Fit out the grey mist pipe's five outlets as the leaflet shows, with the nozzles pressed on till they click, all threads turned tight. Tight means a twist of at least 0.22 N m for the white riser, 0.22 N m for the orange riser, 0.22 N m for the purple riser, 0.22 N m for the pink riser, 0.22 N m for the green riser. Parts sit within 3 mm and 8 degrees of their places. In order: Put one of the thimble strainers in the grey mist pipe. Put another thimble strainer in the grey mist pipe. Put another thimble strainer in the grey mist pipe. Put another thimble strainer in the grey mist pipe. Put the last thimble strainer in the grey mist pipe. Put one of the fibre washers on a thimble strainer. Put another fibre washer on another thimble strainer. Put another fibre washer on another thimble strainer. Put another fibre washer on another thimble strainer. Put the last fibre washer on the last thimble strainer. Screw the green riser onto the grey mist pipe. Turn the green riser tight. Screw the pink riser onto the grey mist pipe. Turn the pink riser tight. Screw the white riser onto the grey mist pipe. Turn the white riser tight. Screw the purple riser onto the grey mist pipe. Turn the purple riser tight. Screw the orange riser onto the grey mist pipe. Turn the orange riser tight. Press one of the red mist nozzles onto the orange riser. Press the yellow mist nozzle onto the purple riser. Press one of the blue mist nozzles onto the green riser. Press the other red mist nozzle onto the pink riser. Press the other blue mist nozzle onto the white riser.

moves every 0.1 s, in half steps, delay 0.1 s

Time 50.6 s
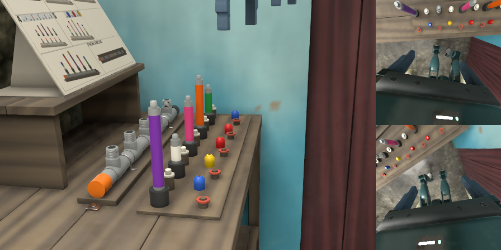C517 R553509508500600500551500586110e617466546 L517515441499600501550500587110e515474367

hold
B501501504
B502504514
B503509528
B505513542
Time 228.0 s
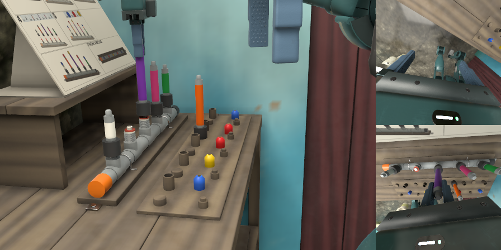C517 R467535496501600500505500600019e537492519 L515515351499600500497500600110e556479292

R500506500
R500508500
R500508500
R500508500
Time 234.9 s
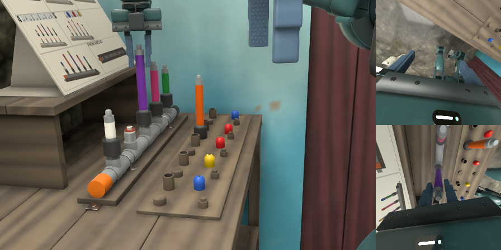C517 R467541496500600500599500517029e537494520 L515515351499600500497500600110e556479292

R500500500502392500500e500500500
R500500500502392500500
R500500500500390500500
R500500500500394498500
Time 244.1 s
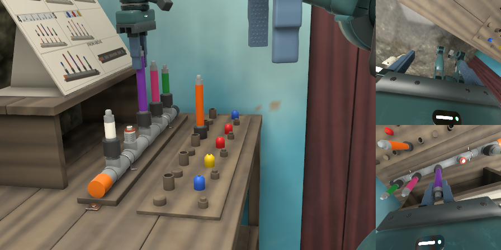C517 R466542496501600500465500406019e537491519 L515515351499600500497500600110e556479292

R500500500500606502500
R500500500502606500500
R500500500502606500500
R502500500502606500500
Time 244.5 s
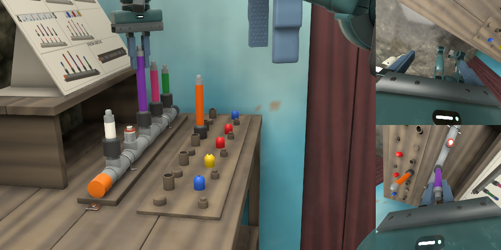C517 R467542497501600500405501469019e538490519 L515515351499600500497500600110e556479292

R500500500502606500500e503488497
R500500500502604500500
R500500498502606500500
R500500500502600500500
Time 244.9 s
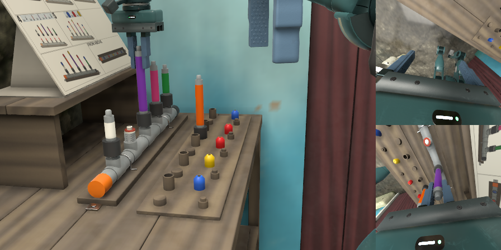C517 R467542497500600500411500546019e538488519 L515515351499600500497500600110e556479292

R500500500500562500500
hold
hold
hold
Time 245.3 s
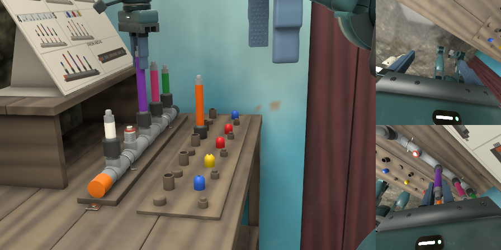C517 R467542497500600500442500582019e539488519 L515515351499600500497500600110e556479292

R500500500500500500510
hold
hold
hold
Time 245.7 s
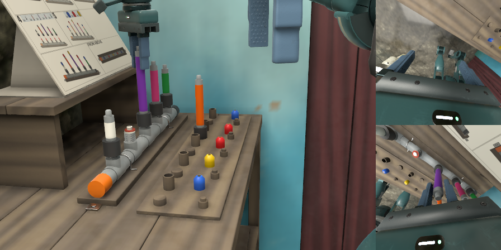C517 R467542496500600500443500582029e539488519 L515515351499600500497500600110e556479292

R500500500502488500500
R500500500502466500500
R500502500500440500500
R500500500500412500500
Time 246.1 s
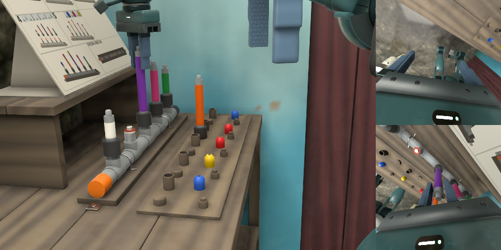C517 R467542496500600501429500570029e538488519 L515515351499600500497500600110e556479292

R498500500500396500500e498500499
R498500500500392500500
R500500498500392500500
R500502500500392500500
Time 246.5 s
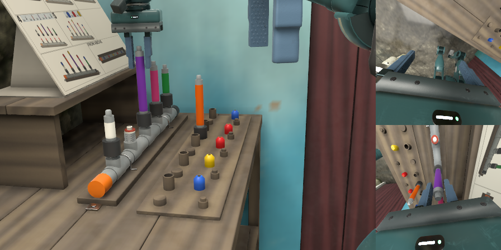C517 R467542496500600500400500500029e538489519 L515515351499600500497500600110e556479292

R500500500500390500500
R500500500502392500500
R500500500502392500500
R500500498500390500500e498500499
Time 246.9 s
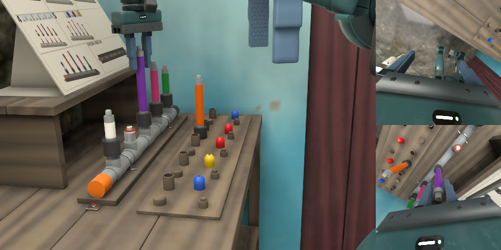C517 R467542496501600501432501427029e538491519 L515515351499600500497500600110e556479292

R500500500500392500500
R500498498500392500500
R500500500500392500500
R500500500500390500500
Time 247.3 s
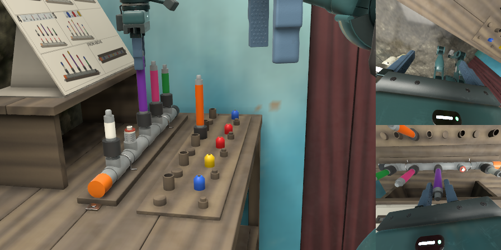C517 R466542496500600501508501400029e538491519 L515515351499600500497500600110e556479292

R500502500500390500500
R500500500500392500500
R500500500500392500500e500498500
R502500500500390500500
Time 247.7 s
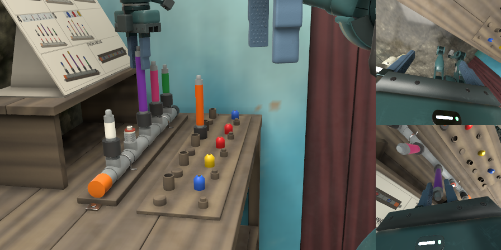C517 R467542496500600501579500439029e537493519 L515515351499600500497500600110e556479292

R502500500500392500500
R500500502500392500500
R500500500500392500500
R500500500500392500500
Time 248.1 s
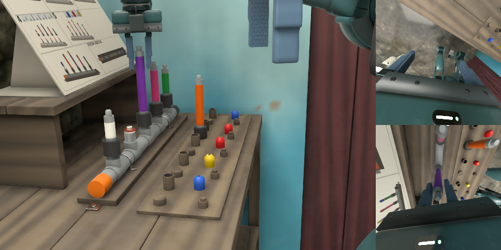C517 R467542496500600500599500516029e538494520 L515515351499600500497500600110e556479292

R500500500502390500500
R500500502502390500500e498500499
R500500500500390500500
R500500500500392500500
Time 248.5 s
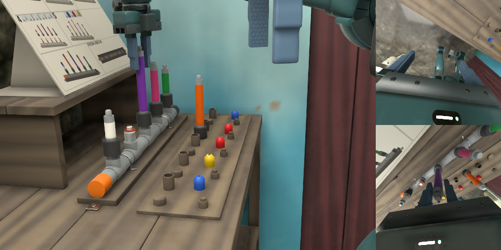C517 R467542496500600501554499584029e537495520 L515515351499600500497500600110e556479292

R500500500500404500500
R500500500500426500500
R500500500500454500500
hold
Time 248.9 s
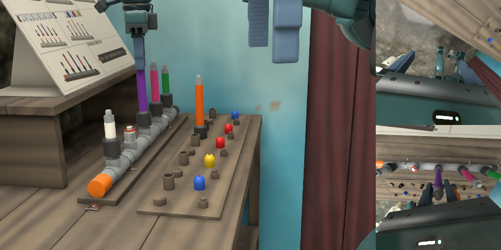C517 R467542496500600500493500600029e537496520 L515515351499600500497500600110e556479292

R500500500502496500500
hold
R500500500500500500471
hold
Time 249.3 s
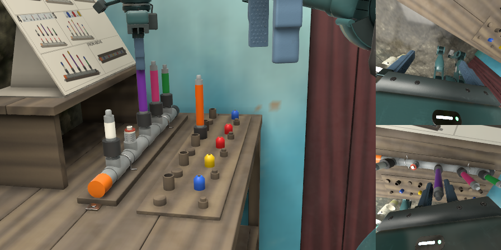C517 R467542496500600501488499599029e537496520 L515515351499600500497500600110e556479292

hold
hold
hold
hold
R500500500500522500500e502492500
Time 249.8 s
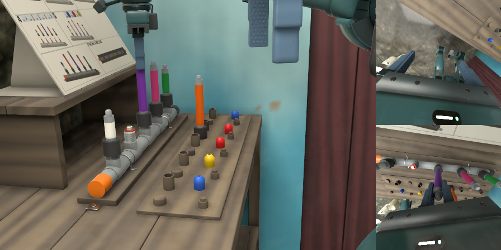C517 R467542496500600501489499599019e537496520 L515515351499600500497500600110e556479292

R500500500500560500500
R500500500500584500500
R500500500500594500500
R500500500500594500500
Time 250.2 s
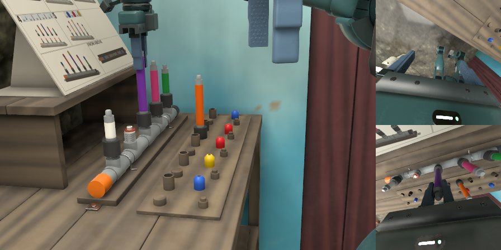C517 R467542496500600501535499594019e537495520 L515515351499600500497500600110e556479292

R500500500500594500500
R500500500500594500500e504490499
R500500500500594500500
R500500500500594500500
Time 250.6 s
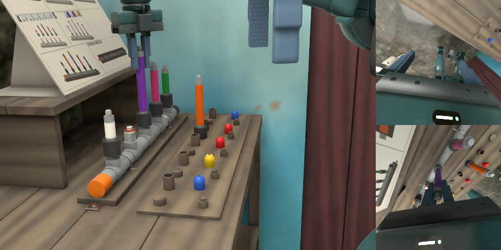C517 R467542496501600501583499556019e537494520 L515515351499600500497500600110e556479292

R500500500500594500500
R500500500500586500500
R500500500500572500500
R500500500500558500500
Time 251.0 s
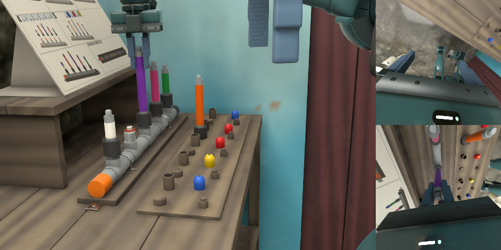C517 R467542496501600501599499485019e537493519 L515515351499600500497500600110e556479292

R500500500500548500500
R500500500500532500500
R500500500500516500500
hold
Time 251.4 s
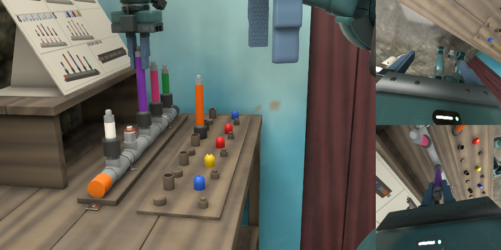C517 R467542496501600501591500458019e537493519 L515515351499600500497500600110e556479292

hold
R500500500500502500517
hold
hold
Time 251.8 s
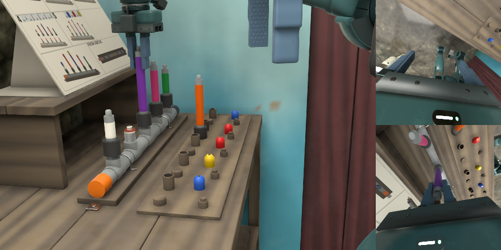C517 R467542496501600501590500457025e537493519 L515515351499600500497500600110e556479292

hold
hold
hold
R502478500
R502452500
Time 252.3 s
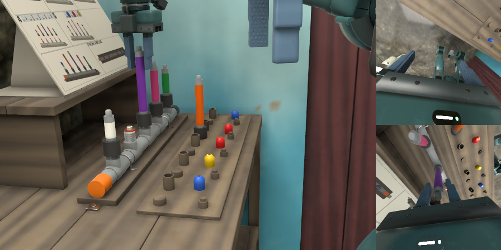C517 R467542496501600501590499456036e537493519 L515515351499600500497500600110e556479292

R500436500
R502432501500496500500
R517442508500490500500
R533458515500482500500e525480518
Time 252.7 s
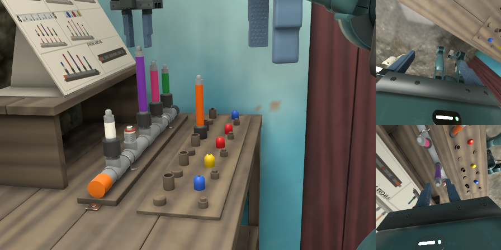C517 R467528496501600500591500458036e537489518 L515515351499600500497500600110e556479292

R547480523500474500500
R556498525500470500500
R554512526500468500500
R549520523500466498500
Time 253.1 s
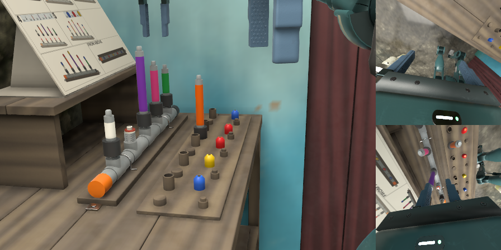C517 R478524501500600500597500477036e545487525 L515515351499600500497500600110e556479292

R544526520500466498500
R542528518500468500500
R540530519500468500500
R540532519500466498500
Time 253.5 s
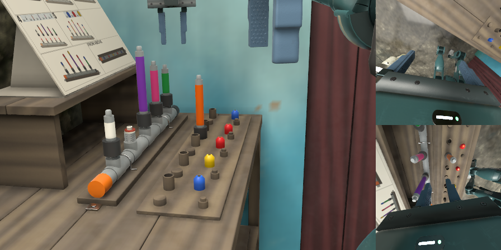C517 R488530506500600500600500503036e554492532 L515515351499600500497500600110e556479292

R539536517500466498500
R540540519500468500500
R540548519500468500500
R537552517500470500500
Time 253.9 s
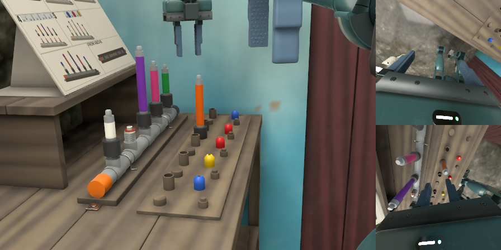C517 R497538510500600500596500528036e563498538 L515515351499600500497500600110e556479292

R526546512500480498500
R512536505500488498500
R502522501
hold
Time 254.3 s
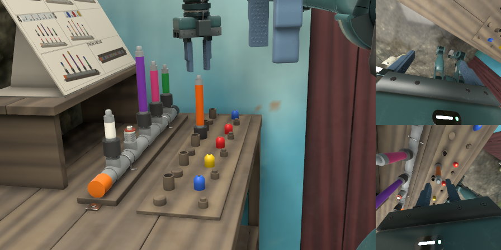C517 R501548512501600500591499541036e569502541 L515515351499600500497500600110e556479292

R500500500
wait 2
R500524500
R500548500500500502500
R500556500
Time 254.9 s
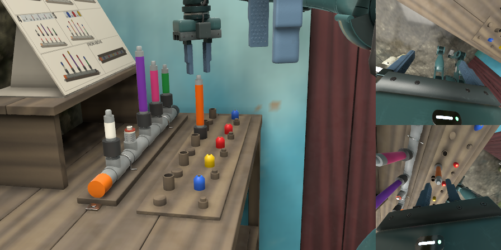C517 R501550512501600500591499541036e569503541 L515515351499600500497500600110e556479292

R500552500
R500540500
R500526500
hold
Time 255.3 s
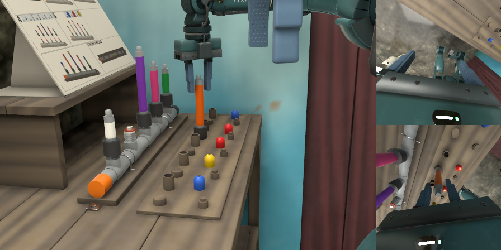C517 R501561512501600500591499541036e570505541 L515515351499600500497500600110e556479292

R500502500
R500500500500500500464
hold
hold
